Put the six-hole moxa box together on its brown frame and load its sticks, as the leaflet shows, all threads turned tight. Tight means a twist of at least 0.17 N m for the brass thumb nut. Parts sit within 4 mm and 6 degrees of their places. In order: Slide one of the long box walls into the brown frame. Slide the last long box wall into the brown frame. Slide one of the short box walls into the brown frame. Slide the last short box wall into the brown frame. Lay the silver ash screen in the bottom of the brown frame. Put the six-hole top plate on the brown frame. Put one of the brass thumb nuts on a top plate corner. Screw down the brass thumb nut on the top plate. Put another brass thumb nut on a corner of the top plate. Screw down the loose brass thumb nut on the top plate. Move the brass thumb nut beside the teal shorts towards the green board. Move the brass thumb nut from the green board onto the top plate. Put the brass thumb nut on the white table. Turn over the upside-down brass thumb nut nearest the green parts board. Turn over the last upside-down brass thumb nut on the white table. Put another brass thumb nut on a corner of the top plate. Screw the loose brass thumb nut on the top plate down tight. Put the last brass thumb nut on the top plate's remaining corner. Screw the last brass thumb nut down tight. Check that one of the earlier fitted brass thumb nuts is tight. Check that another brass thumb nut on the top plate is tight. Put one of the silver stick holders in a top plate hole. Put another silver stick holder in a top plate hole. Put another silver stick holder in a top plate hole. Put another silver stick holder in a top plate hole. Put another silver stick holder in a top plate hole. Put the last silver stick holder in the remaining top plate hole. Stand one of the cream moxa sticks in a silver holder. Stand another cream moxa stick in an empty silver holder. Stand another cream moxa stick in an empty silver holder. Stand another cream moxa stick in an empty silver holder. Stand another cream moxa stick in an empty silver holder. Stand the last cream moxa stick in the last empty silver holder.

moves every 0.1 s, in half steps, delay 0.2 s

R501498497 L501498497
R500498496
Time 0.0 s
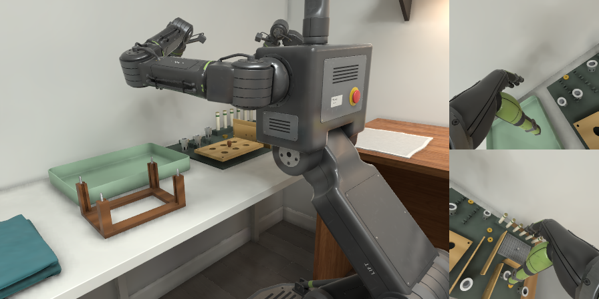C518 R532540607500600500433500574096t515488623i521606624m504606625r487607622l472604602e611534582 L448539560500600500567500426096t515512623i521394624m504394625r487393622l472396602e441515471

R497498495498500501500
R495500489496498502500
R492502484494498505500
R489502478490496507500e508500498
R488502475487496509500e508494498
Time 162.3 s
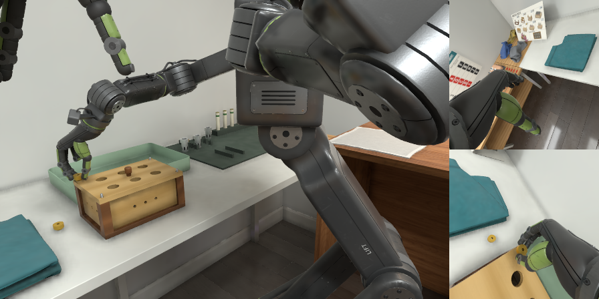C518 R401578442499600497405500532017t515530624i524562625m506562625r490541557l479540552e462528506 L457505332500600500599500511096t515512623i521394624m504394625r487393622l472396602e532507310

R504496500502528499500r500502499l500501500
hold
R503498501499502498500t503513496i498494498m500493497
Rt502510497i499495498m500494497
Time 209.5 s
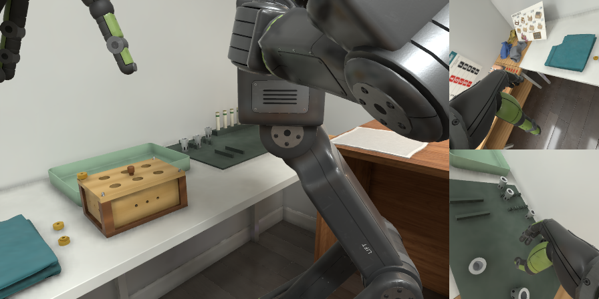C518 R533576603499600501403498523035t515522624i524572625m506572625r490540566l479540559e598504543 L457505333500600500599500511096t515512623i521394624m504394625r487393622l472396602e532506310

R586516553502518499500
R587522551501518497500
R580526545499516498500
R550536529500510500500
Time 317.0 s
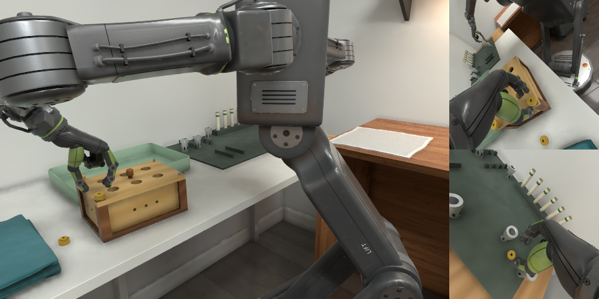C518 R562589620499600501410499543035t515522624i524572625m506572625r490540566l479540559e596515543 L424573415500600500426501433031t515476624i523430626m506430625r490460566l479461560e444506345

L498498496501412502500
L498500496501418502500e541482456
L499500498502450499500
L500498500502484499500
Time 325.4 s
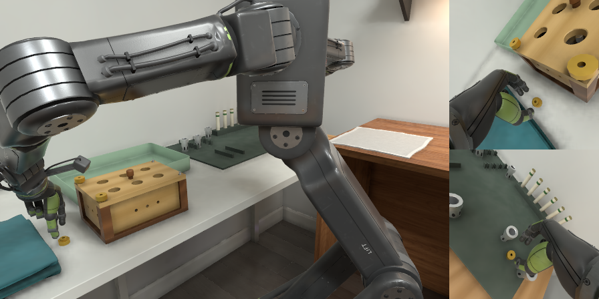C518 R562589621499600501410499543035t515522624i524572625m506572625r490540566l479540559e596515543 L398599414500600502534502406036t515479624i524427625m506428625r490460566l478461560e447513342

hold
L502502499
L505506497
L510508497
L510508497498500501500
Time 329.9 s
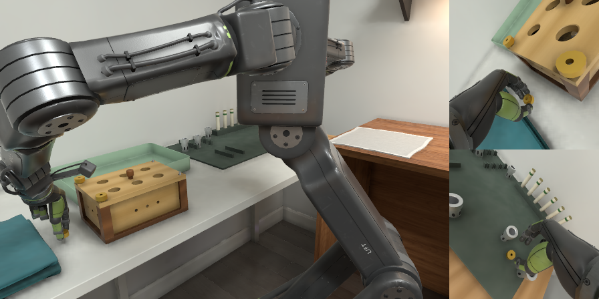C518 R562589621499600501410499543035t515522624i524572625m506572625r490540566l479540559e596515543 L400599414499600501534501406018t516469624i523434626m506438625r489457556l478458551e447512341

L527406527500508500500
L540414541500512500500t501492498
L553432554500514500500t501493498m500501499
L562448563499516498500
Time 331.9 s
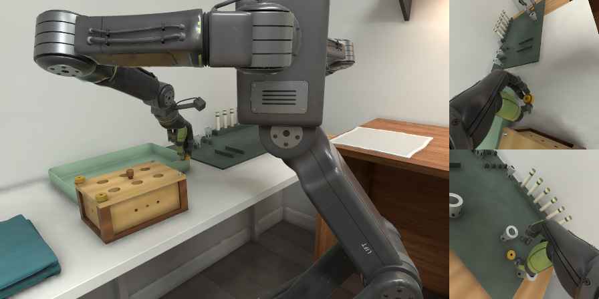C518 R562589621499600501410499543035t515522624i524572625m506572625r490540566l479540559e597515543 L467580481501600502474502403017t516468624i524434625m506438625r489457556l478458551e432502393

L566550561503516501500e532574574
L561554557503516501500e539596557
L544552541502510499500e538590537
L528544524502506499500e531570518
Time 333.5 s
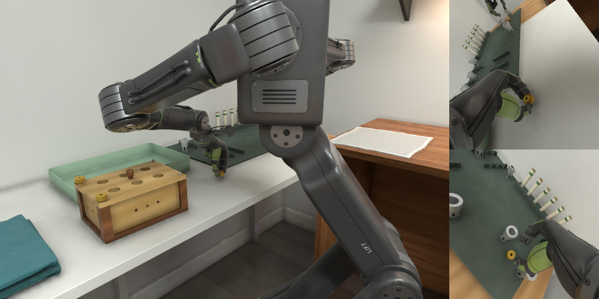C518 R562589621499600501410499543035t515522624i524572625m506572625r490540566l479540559e597515543 L490603503501600502457502410018t517469624i523434626m506438625r490457556l478458551e445534415

hold
hold
L498500496
L498502496e505512497
L499502498e508516498
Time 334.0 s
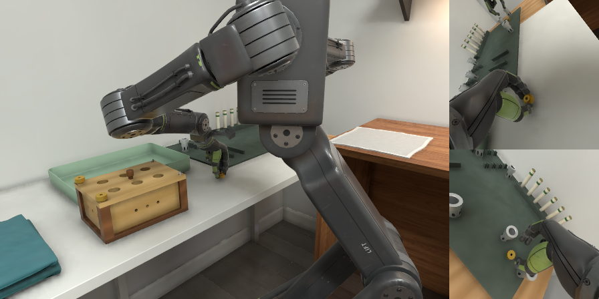C518 R562589621499600501410499543035t515522624i524572625m506572625r490540566l479540559e597515543 L490604503501600502457502410018t517469624i523434626m506438625r490457556l478458551e445535415

Lt500494499
hold
hold
L499496498t500497499i500503499m500501500
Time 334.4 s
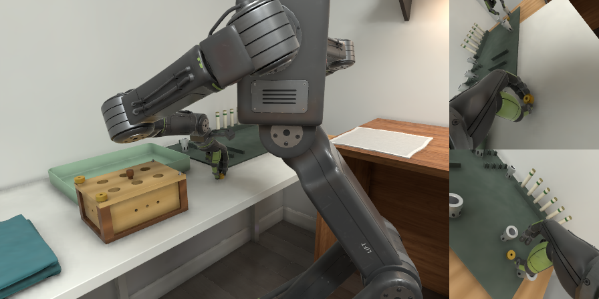C518 R562589621499600501410499543035t515522624i524572625m506572625r490540566l479540559e597515543 L489605503501600502457502410018t516469624i523434626m506438625r490457556l478458551e446537414

L499494498t501500500i500499500m500501500e504508498
Lt501502500i500498500m500498500e505510497
Lt501504500i500496500m500495500
Lt500507500i500494500m500491500r500501502l500501501
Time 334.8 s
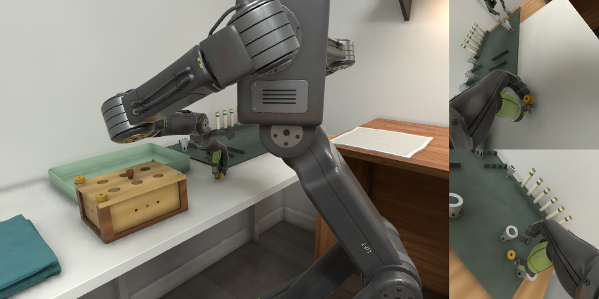C518 R562589621499600501410499543035t515522624i524572625m506572625r490540566l479540559e597515543 L489604503501600502457502410019t516470624i524433626m506438625r490457556l478458551e446539413

Lt499506500i500497500m500493500r500500504l501503503
Lr500501504l500501504
L499494498t499502500r501503504l501501503
L499474498r500503504l501501505e499502498
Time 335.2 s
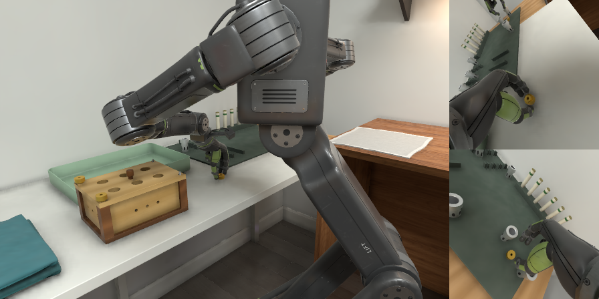C518 R562589621499600501410499543035t515522624i524572625m506572625r490540566l479540559e597515543 L489604503501600502457502410032t516476624i523428626m506430625r490457558l478459552e447539413

L498454496r500501505e500506491
L492444488500498500500l500500504e500512482
L480442478500494500500r500500502e493504472
L460448455500488500500r500500501
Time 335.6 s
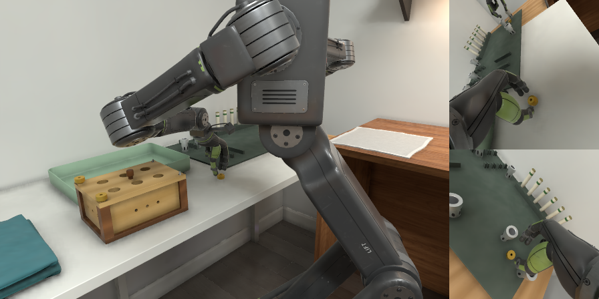C518 R562589621499600501410499543035t515522624i524572625m506572625r490540566l479540559e597515543 L489599502501600502457502410034t516477624i523429626m506429625r490460564l479461558e446539412

L444454436500484500500
L437460426499480498500
L435462423499480498500
L438462424498480501500
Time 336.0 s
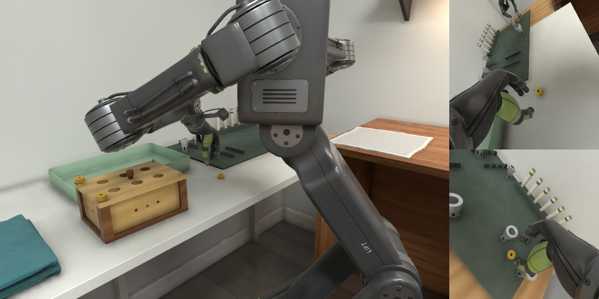C518 R562589621499600501410499543035t515522624i524572625m506572625r490540566l479540559e597515543 L482588494501600502464503407034t515477624i523429626m506429625r490460566l478461560e442538400

L437462422498478501500
L439462421499478498500
L441462420499478498500
L441462420498476501500
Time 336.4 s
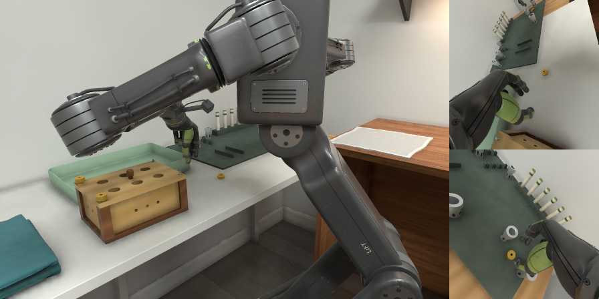C518 R562589621499600501410499543035t515522624i524572625m506572625r490540566l479540559e596515543 L468579477500600502480502402034t515477624i523429626m506429625r490460566l478461560e439532379

L442464419498476501500
L443462416497476499500e520460410
L448460416499476498500e527456415
L450460416500474500500e535458418
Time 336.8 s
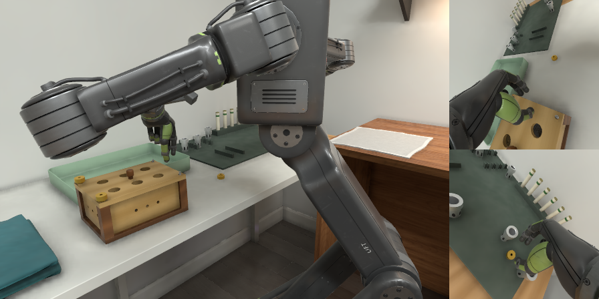C518 R562589620499600501410499543035t515522624i524572625m506572625r490540566l479540559e596515543 L453570457500600502500502400034t515477624i523429626m506429625r490460566l478461560e442523354

L451460415498474501500
L452458412497474499500
L456458410499472498500
L459458411500472500500
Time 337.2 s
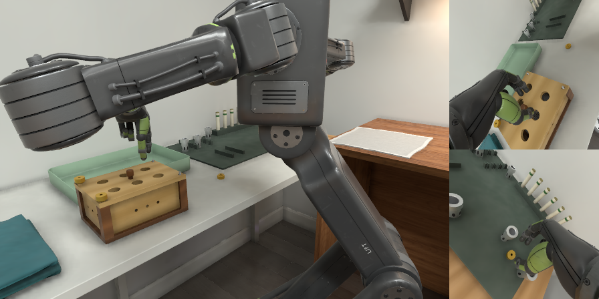C518 R562589620499600501410499543035t515522624i524572625m506572625r490540566l479540559e596515543 L444562440500600502518502402034t515477624i523429626m506429625r490460566l478461560e449516339

L460456410498472501500
L464454409497470499500
L468454407499468498500
L474454406500468500500
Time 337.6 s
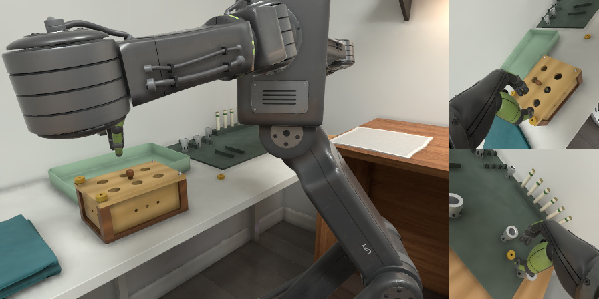C518 R562589620499600501410499543035t515522624i524572625m506572625r490540566l479540559e596515543 L435553421500600502538502408034t515477624i523429626m506429625r490460566l478461560e463509324

L479452408498468501500
L484450408497466499500
L487450406499466498500
L493452408500466500500
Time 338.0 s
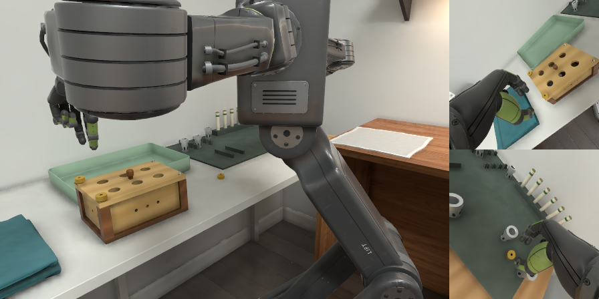C518 R562589620499600501410498543035t515522624i524572625m506572625r490540566l479540559e596515543 L429542401499600501559502420034t515477624i523429626m506429625r490460566l478461560e479502314

L500452409500464500500
L507450410499464498500
L512448412499464498500e564498491
L519450415499464498500e562504494
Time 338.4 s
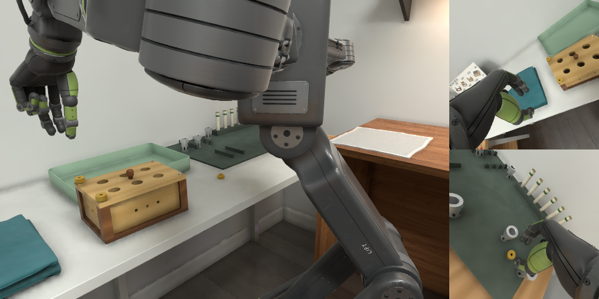C518 R562589620499600501410498543035t515522624i524572625m506572625r490540566l479540559e596515543 L429530378499600501581502441034t515477624i523429626m506429625r490460566l478461560e501498308

L525452419500464500500e564504498
L532452420498464501500
L537452422497464499500
L546454426499464498500
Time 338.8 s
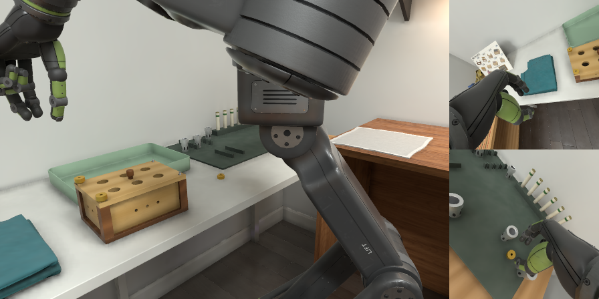C518 R562589620499600501410498543035t515522624i524572625m506572625r490540566l479540559e596515543 L433520361499600501593502462034t515477624i523429626m506429625r490460566l478461560e512498307

L552456428499464498500
L557456430500464500500e554508511
L560460435500466500500
L550472448499474498500
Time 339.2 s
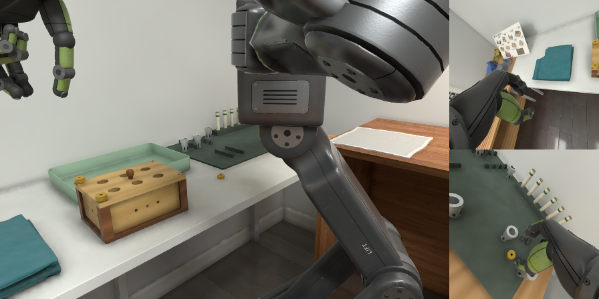C518 R562589620499600501410498543035t515522624i524572625m506572625r490540566l479540559e596515543 L444510345498600500599502489034t515477624i523429626m506429625r490460566l478461560e525499308

L538486464499480498500
L520494481
L504498494499496498500
hold
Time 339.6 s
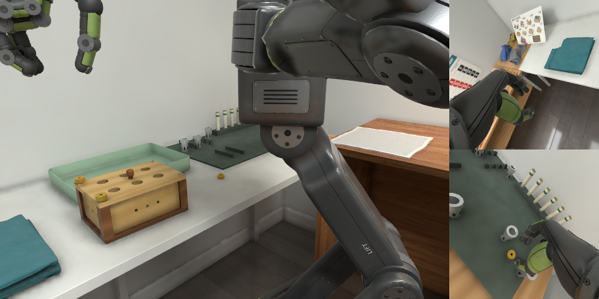C518 R562589620499600501410498543035t515522624i524572625m506572625r490540566l479540559e596515543 L456504333498600500599502511034t515477624i523429626m506429625r490460566l478461560e536501311

hold
hold
hold
L497500499
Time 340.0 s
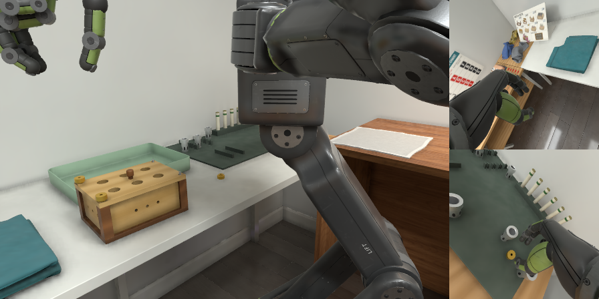C518 R562589620499600501410498543035t515522624i524572625m506572625r490540566l479540559e596515543 L457504332499600500599501513034t515477624i523429626m506429625r490460566l478461560e537500311

L496502500
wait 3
R497512499
R499526498
R500532500
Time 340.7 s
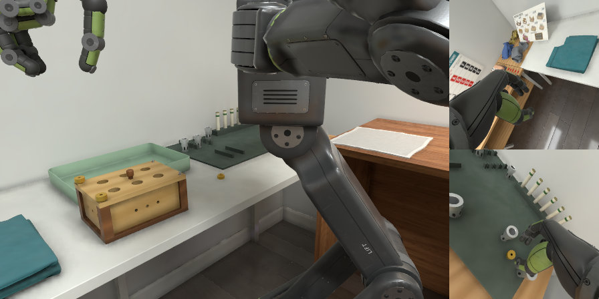C518 R562589620499600501410498543035t515522624i524572625m506572625r490540566l479540559e596515543 L456504333499600500599501513034t515477624i523429626m506429625r490460566l478461560e537500311

R500532500
R499530498
R499530498
R499530498
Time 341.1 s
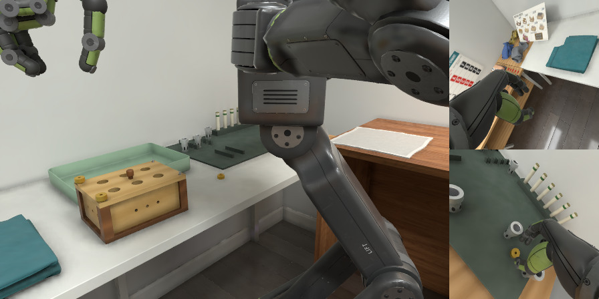C518 R562595620499600501410498543035t515522624i524572625m506572625r490540566l479540559e594520544 L456504333499600500599501513034t515477624i523429626m506429625r490460566l478461560e537500311

R497526499
R499516498
hold
hold
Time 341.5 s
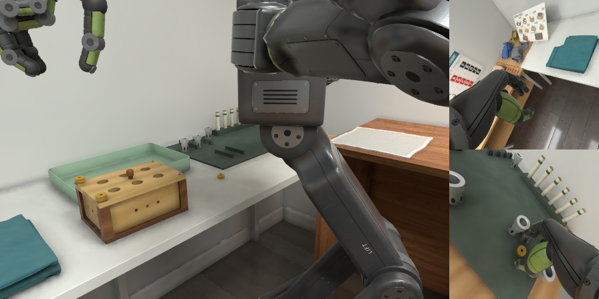C518 R562602620499600501410499543035t515522624i524572625m506572625r490540566l479540559e592524545 L456504333499600500599501513034t515477624i523429626m506429625r490460566l478461560e537500311

Rt500503500i500496500m500496500
hold
Rt500503500i500496500m500496500
Rt500503500i500496500m500496500
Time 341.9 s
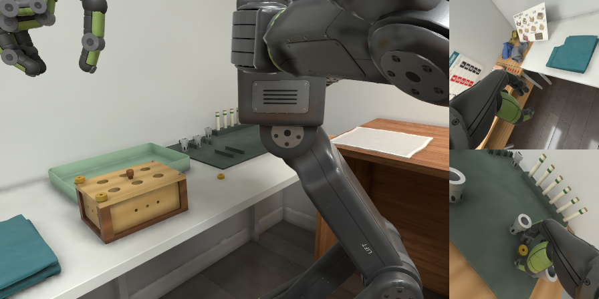C518 R562603620499600501410499543034t515522624i524571625m506571625r490540566l479540559e592525544 L456504333499600500599501513034t515477624i523429626m506429625r490460566l478461560e537500311

Ri500496500m500496500
Rt500503500i500496500m500496500
Ri500496500m500496500
Rt500503500i500496500m500496500
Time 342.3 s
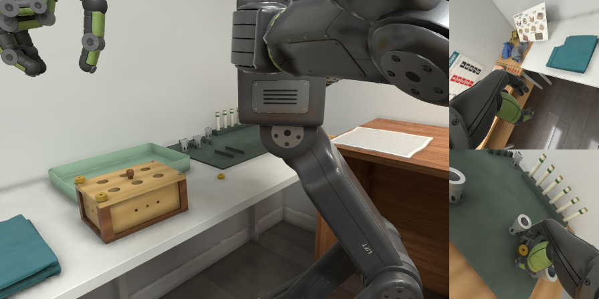C518 R562603620499600501410499543024t515526624i524566625m506566625r490540566l479540559e592525544 L456504333499600500599501513034t515477624i523429626m506429625r490460566l478461560e537500311

Rt499498500i500496500m500501500
Ri500495500
Rt500503500i500499500m500498500
Rt501511498i499497498m500494498r500500498l500500499
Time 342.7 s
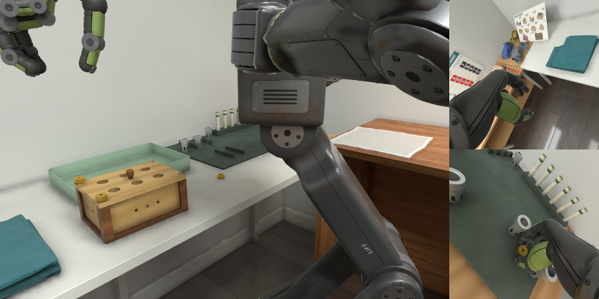C518 R562603620499600501410499543020t515527624i524561625m506563625r490540566l479540559e592525544 L456504333499600500599501513034t515477624i523429626m506429625r490460566l478461560e537500311

Rr500500497l500500497
Rt500508498
Rt500509498i499496499m500495498r500500497l501501497
Rt500511497i499495499m500494498r500500497
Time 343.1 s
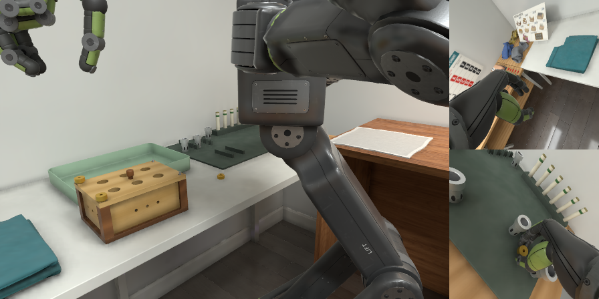C518 R562603620499600501410499543017t515529624i523559624m506563625r490540564l479540558e592525544 L456504333499600500599501513034t515477624i523429626m506429625r490460566l478461560e537500311

Rl501501498
R498494501t501513497i499495499m499493498r500500497l500500498
R497476499l500500498
R495452498500498500500
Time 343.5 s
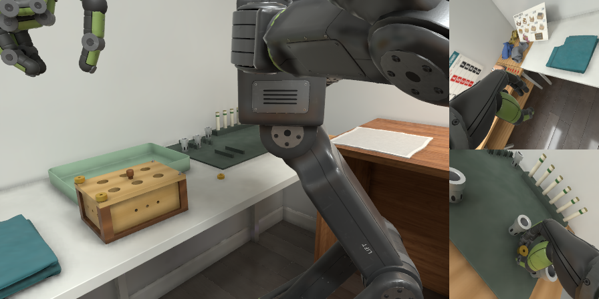C518 R562603620499600501410499543017t515529624i523559625m507563625r490540561l479541555e592525544 L456504333499600500599501513034t515477624i523429626m506429625r490460566l478461560e537500311

R487428491500492500500i500494498m500492497r500501498l500501498
R477412480500486500500
R464416468500478500500t500513496r500501498 L496500497
R453426459500468500500t500515495m500491496r500501499e516452492
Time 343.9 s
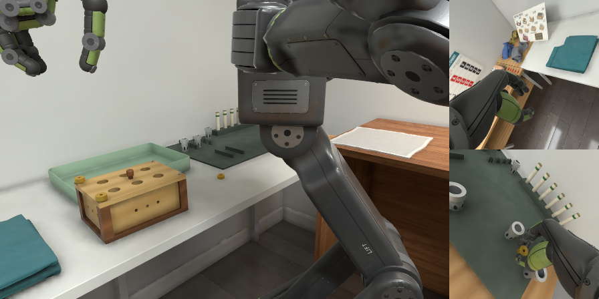C518 R561594619499600501409498540016t515529624i523559625m506563625r490540558l479541553e595519543 L456504333499600500599501513034t515477624i523429626m506429625r490460566l478461560e537500311

R448442452498464501500t501517495i498493498m500490496l500500499
R447454450498464501500r499501499
R448466450498464501500t501516495r499501499
R447472446498464501500
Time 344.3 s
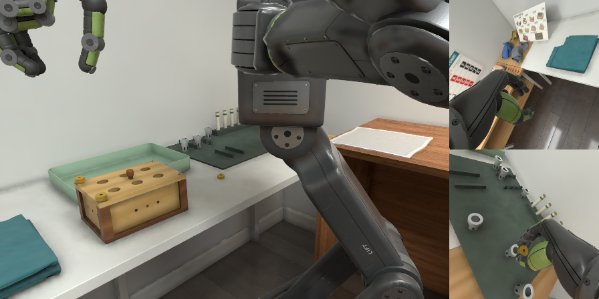C518 R552577611499600502402499519016t515530624i524558625m507563625r490542557l478542551e599508541 L456504332499600500599501513034t515477624i523429626m506429625r490460566l478461560e537501311

R448476443500464500500
R449480442500464500500
R449482441498464501500
R448484439498464501500
